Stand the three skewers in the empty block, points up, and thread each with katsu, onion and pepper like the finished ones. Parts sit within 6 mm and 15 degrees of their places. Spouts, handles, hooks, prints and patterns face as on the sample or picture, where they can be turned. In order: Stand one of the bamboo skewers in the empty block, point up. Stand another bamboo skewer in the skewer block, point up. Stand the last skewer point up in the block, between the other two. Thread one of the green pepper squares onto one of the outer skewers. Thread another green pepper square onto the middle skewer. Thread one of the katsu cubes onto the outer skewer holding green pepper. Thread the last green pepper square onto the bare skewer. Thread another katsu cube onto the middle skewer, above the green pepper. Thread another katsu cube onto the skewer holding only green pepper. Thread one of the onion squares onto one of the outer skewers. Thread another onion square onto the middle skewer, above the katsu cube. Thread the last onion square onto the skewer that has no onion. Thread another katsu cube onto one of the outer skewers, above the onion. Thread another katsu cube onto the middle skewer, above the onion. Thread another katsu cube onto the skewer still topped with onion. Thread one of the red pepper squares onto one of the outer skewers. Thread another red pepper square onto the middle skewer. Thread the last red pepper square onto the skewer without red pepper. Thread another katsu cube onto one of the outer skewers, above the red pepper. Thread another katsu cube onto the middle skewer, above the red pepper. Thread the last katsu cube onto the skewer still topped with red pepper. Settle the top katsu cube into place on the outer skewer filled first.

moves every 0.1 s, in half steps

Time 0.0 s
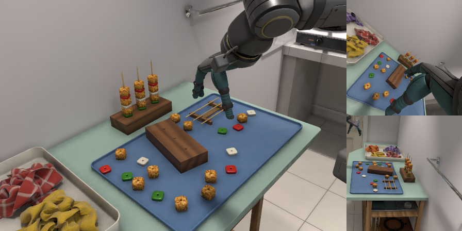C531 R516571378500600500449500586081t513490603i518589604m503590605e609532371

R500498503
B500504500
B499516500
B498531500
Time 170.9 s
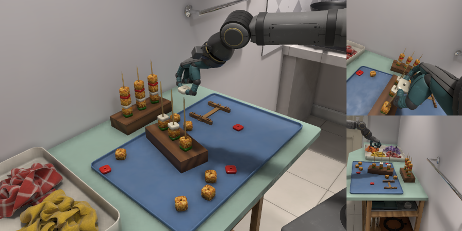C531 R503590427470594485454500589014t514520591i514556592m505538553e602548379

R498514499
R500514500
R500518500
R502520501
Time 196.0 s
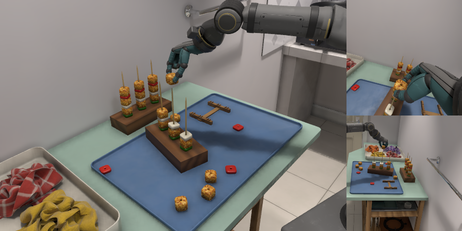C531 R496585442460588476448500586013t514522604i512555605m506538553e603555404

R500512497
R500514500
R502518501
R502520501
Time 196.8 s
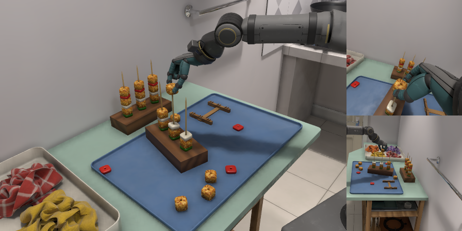C531 R496593441460588476448500586012t516522605i512555605m506538553e604556404

R500568497
R500570497t497520494
R500572497
R500572497
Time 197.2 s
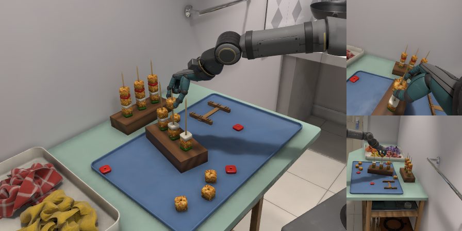C531 R496604440459588476448500586012t515522605i516555606m506538553e604556404

R500570500
R502566501
R502558501
R502546501t501519494
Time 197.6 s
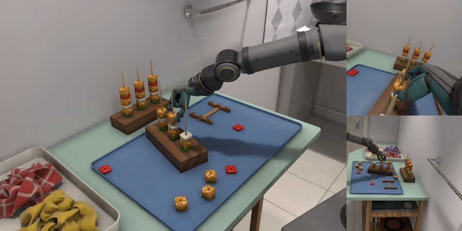C531 R496615440460588476448500586012t514522604i516555606m506538553e602556405

R500530500
hold
hold
hold
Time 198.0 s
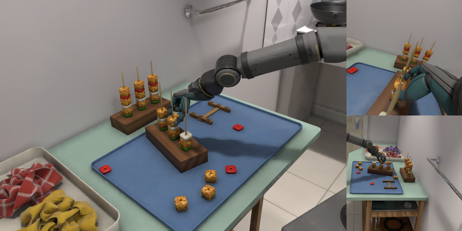C531 R495617440459588476448500586012t515522604i516555606m506538553e601556405

hold
R500512503e487494484
Re479488469
Re476486461
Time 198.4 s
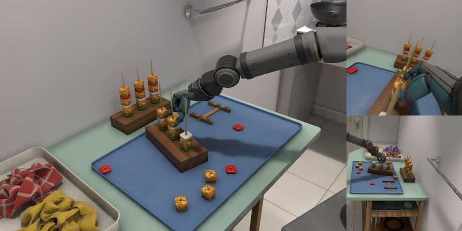C531 R495618440459588476448500586012t515522604i516555606m506538553e600555402

Re477488462
Re477490465
Rt501520494e479492466
Re481494470
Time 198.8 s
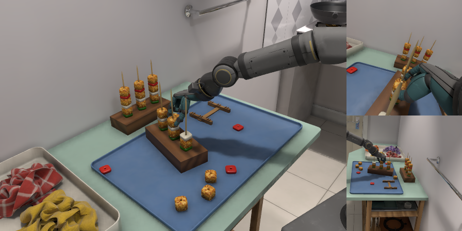C531 R495618440459588476448500586012t515522604i516555606m506538553e596553396

Re481494473
R500504500t500512497i500487496e484496476
R500500500t500502500i500498500e490498484
R500498500t500499500i500501500e497500492
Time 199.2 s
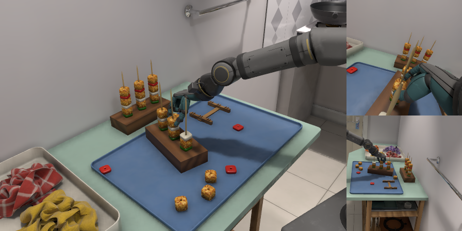C531 R495618440460588476448500586014t515520605i516556606m506538553e593553392

R502498501t500499500i501501500e500498497
Rt500499500i501501500
Rt500498500i501502500
R502494501t499493500i499507500m500499503
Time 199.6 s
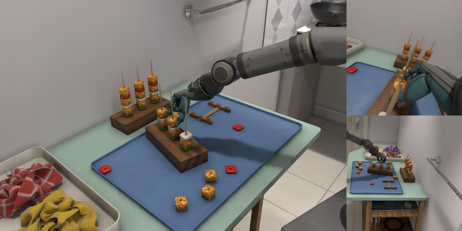C531 R496618440460588476448500586018t515518605i517559606m506538553e593552391

R508484507t498488499i498513499m500500505
R513464509t498491499i497510499m500500505
R521440513500502500500t498495500m500500505
R522416511502506501500t499499500i498501500m500499504
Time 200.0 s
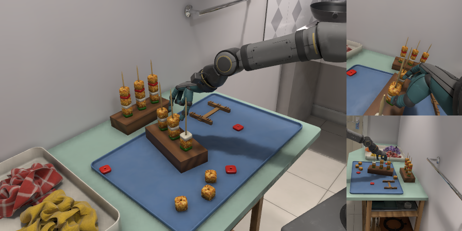C531 R498610442460588476449500586033t513508604i514570605m506537559e595551390

R519394506503512503500m500499504
R511380493504518501500
R504376480504522501500
R502384470506526500500
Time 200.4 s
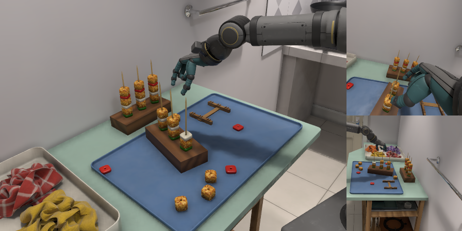C531 R500589440457589483459497591032t513508604i513570605m506536562e599549383

R500402460506526500500
R500430450506524500500
R503460442504520498500
R508494433503518497500
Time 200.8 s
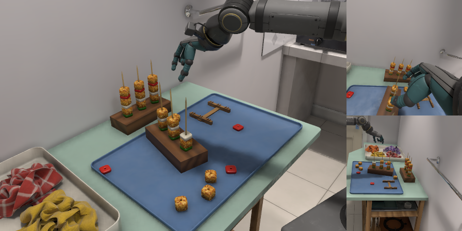C531 R500577431456589493473494596032t513508604i513570605m506536562e601548378

R511526423501516493500
R515552415501512493500
R513572411499510492500
R515584412498508493500
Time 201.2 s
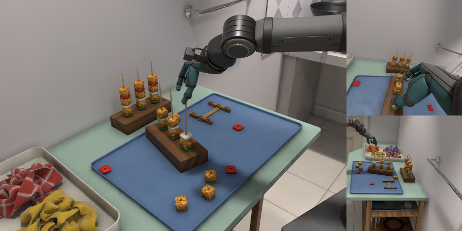C531 R502587415459591497480495598032t513508604i513570605m506536562e605547373

R510590414497506492500
R508594417497506492500
R506596419497506492500
R504598422497506495500
